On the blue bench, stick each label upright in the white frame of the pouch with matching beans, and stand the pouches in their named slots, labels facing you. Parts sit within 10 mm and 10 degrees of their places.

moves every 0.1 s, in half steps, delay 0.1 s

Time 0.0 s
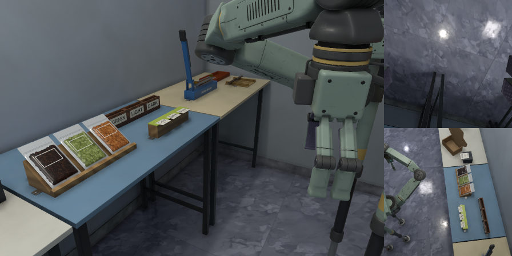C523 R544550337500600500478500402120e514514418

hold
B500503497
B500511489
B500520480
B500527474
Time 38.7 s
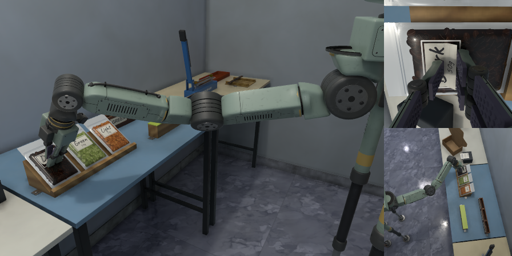C523 R397595428454585526573553457023e509565438

R503512501493500490500
R506512498493500488500
R506514498495500489500
R504514500497500493500
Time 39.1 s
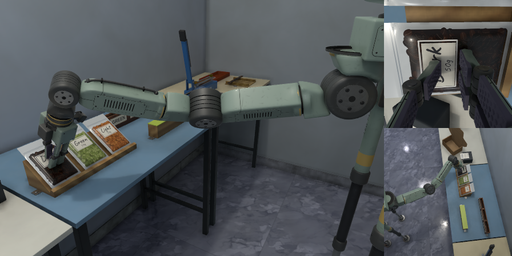C523 R398595428460589523576546455027e508561435

hold
R499514503
hold
hold
R501512502
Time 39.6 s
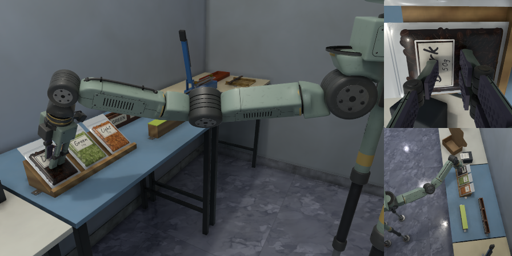C523 R398595427460589522577546455027e508561435

R503508501499500498540
R506500500499500498540
R510488498501500497540
R517476499503496497540
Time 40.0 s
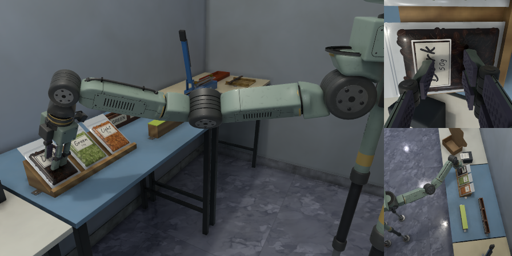C523 R399595427461589522577545455044e508562436

R520472502504492498540
R520482517509484496540
R520492531513476495540
R518496538517472493533
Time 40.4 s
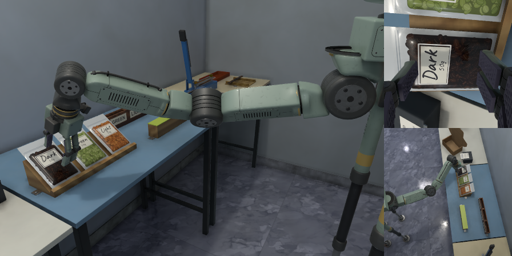C523 R403590429461589524582545465075e509563440

R517498541517470493500
R519498544517468493500
R517500545517468493500
R516500543517470493500e513500542
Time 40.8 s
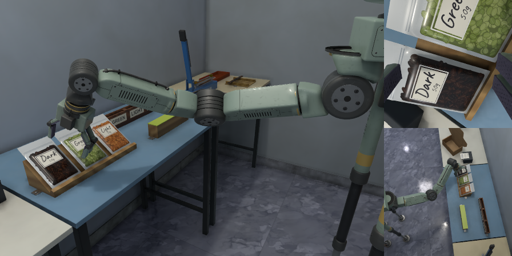C523 R407590439459588525589544491103e512566449

R518498542518470492500
R518496542517470493500
R516500543516470491500
R516500543517470493500
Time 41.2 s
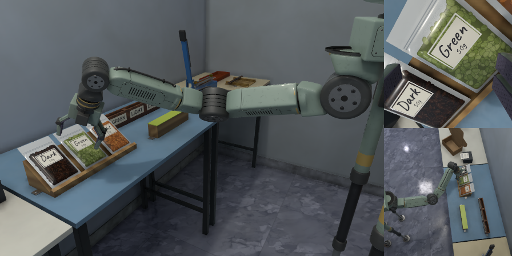C523 R411589448458587527591538518103e516567459

R517498541517470493500
R518498542518468492500
R516498543517470493500
R517500545517470493500
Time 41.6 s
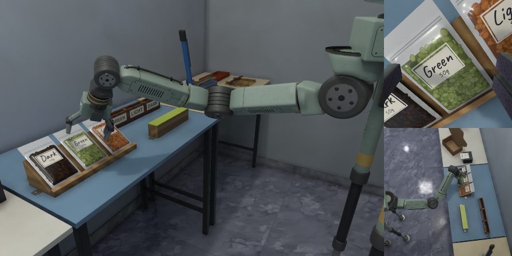C523 R415589458456585529584528546103e523568469

R517500545517468493500
R518498542517468493500
R518498542517470493500
R516498543517470493500
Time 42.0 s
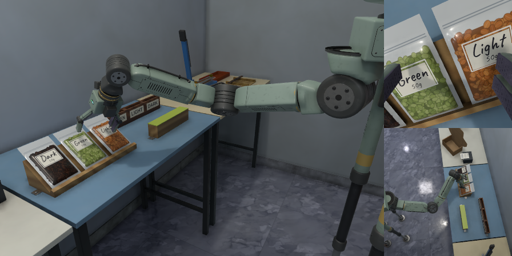C523 R419589468453584529571517568103e529569477

R516498543517470493500
R517500541517470493500
R514500538515474494500
R508504529511482495500
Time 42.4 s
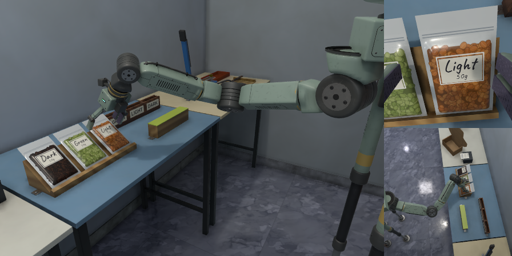C523 R422588476451583528557505582103e533568482

R501508519507488497500
R498510510
R496508506
hold
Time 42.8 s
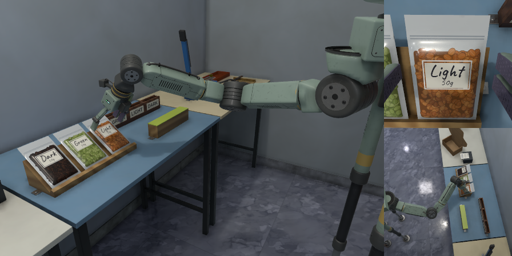C523 R423590480451582528550500586103e536568484

R500502500
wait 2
R498502501
R496504502
R493510503
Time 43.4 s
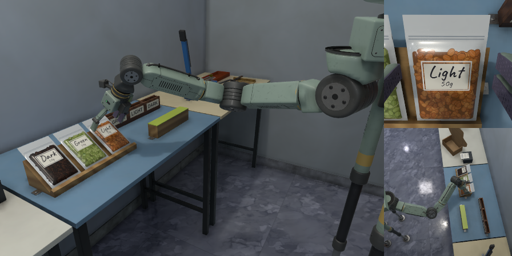C523 R422591480451582529551500586103e536569484

R489516505
R488518507
R490518507
R491516504
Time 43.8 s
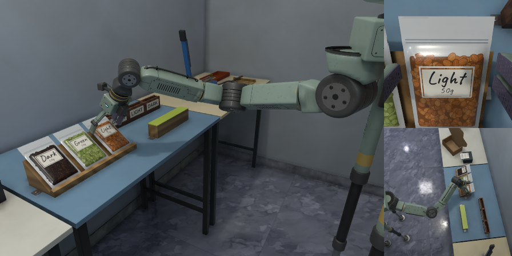C523 R420594481451582529551500586103e535569483

R493512503
R494506502
R498502501
hold
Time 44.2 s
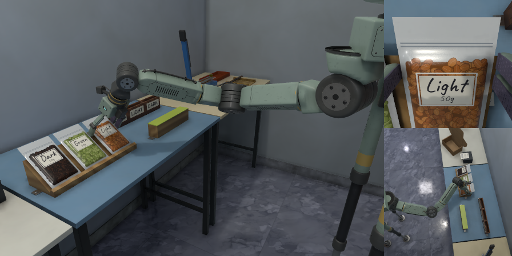C523 R419596482451582529551500586103e534570482

R501500502500500500485
hold
hold
hold
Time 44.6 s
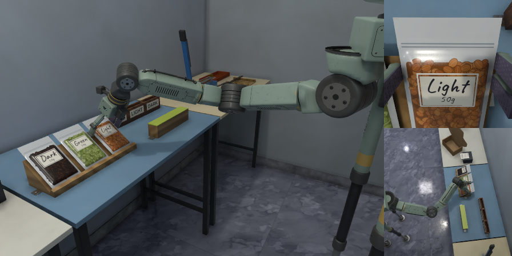C523 R419596482451582529551500586097e534570482

hold
hold
hold
R500502500
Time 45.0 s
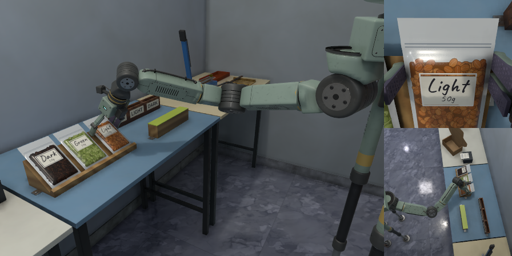C523 R419596482451582529551500586090e534570482

hold
R502500499
R504494498
R507484495501500502500
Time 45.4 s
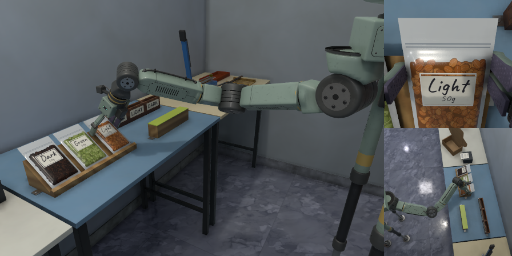C523 R419596482451582529551500586091e534570483

R510474493
R514466496504500505500
R516460497506500508496e517490519
R519456499507500512500
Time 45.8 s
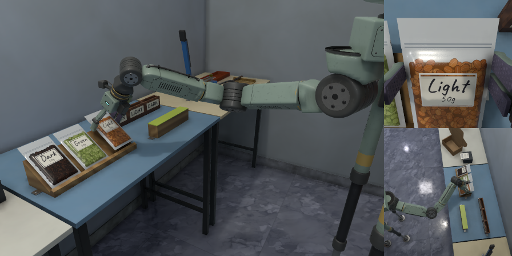C523 R421590481448580530551500586092e536569484

R520456500507500512500
R513470501504500509500
R507482501502500506500
R503492501
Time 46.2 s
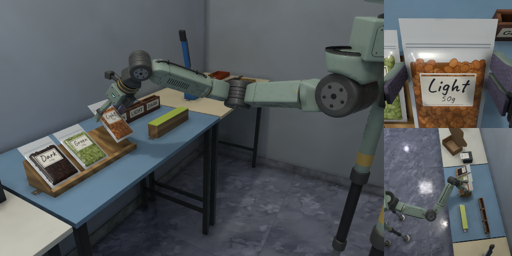C523 R425581481442574534551500586090e541568489

hold
R500500500
hold
R501498502501500502495
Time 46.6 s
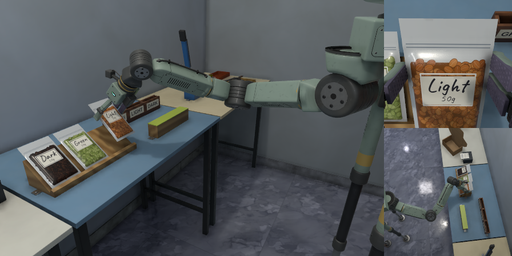C523 R425581481442574534551500586090e540568489

R502492510503500503500
R506484526505500507494
R511470547509500516500
R518458568512500523490
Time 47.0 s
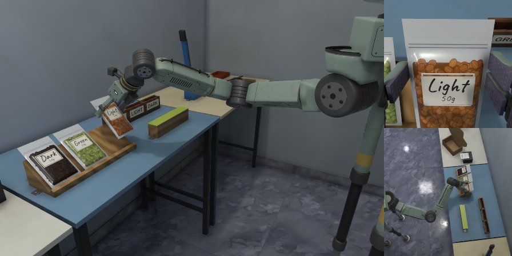C523 R426579485439570536551500586085e542568490

R519454581515500524500
R519458585515500526497
R519466590516500528500
R518476594518498527500
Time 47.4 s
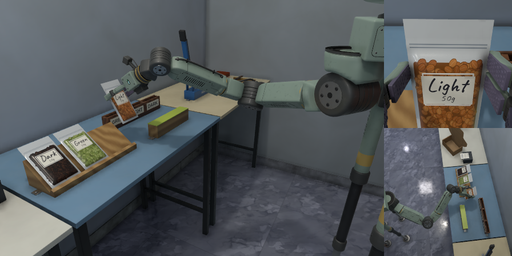C523 R431568505425550544551500586085e557573498

R515484598519500529500
R514492599517500530500
R514498600517500530500
R514500599517500530500
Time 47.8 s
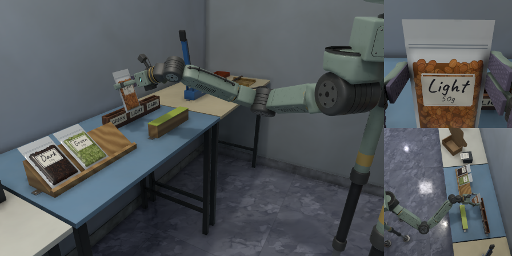C523 R434566527417527548550499586085e570581500

R513502597517500530500
R508504590515500526500
R503510579511500521500
R496514562509500516500
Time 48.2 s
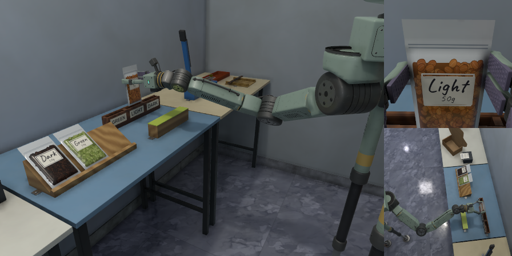C523 R436567545414507550550499587085e574587498

R488518549506500508490
R483520536502502504490
R485514521
R489512511500500500505
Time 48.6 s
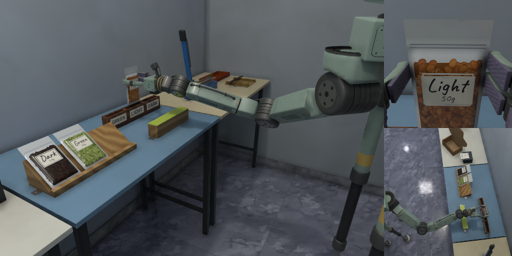C523 R433570555414500550550499586083e571588497

hold
hold
R500500500500500500496
hold
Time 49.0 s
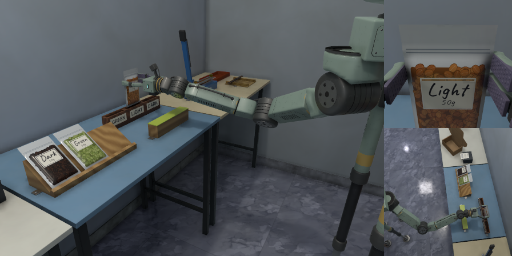C523 R432571556413500550550499587090e570588496

R500500500500500500493
hold
hold
R500500500500500500490
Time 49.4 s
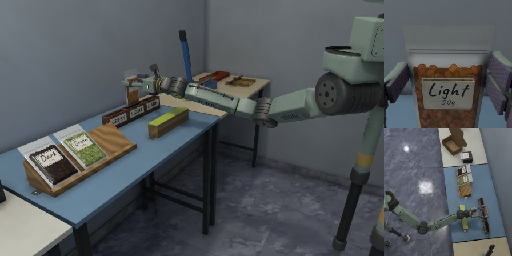C523 R432571556413500550550499587085e570588496

hold
hold
R500500500498502501505
R500498500497502499505
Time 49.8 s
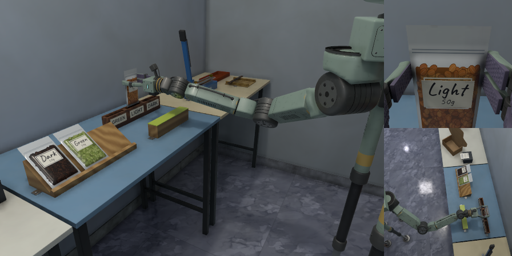C523 R432571556413500550550499587079e569588496

hold
R500500500499500498500
R500508500
R500514500499500498500
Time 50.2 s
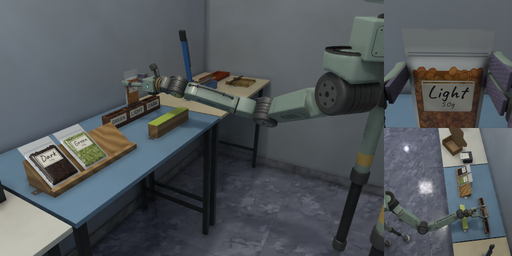C523 R432572556414502551551500586087e569587496

R500522500
R500524500
R500528500
R500534500
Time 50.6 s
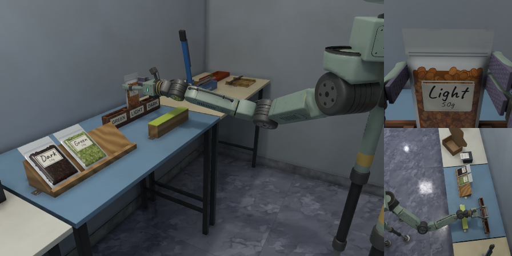C523 R432577556414503551551500586087e569590495

R500532500
R500528500
R500518500
R500510500
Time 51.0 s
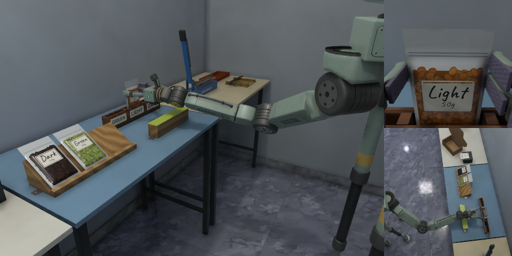C523 R432583556414502551551500586087e569593493

hold
hold
R498506501499500498519
hold
R496504502
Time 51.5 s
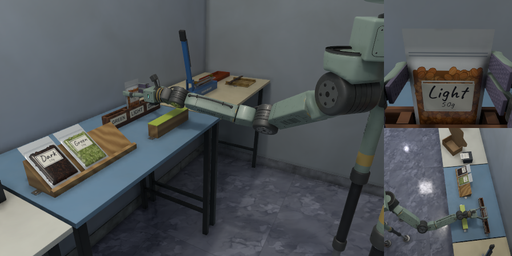C523 R432583556414503551551500586088e569593493

R495496504
hold
R504496498
R521496487
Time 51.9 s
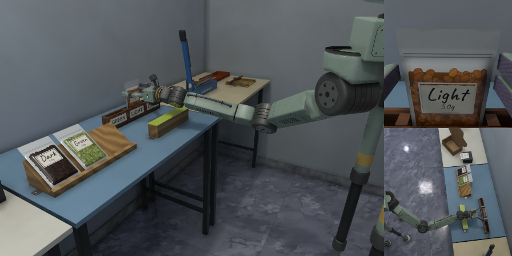C523 R431583556414503551551500586106e568592493

R538494477
R542492467497500499500
R535492455496500495500e540520496
R516494435493500488500
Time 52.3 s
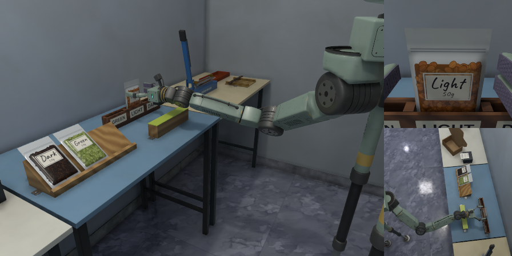C523 R438582552414503551551500586106e576595494

R495496417490500481500
R481496408488500477500
R472498399485498474500
R471498401484500472500
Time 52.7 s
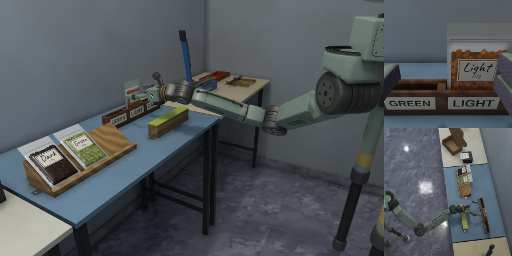C523 R438580532416521550551500586106e575592495

R473498401484500472500
R472498399484500472500
R472496399484500472500
R473496401485500474500
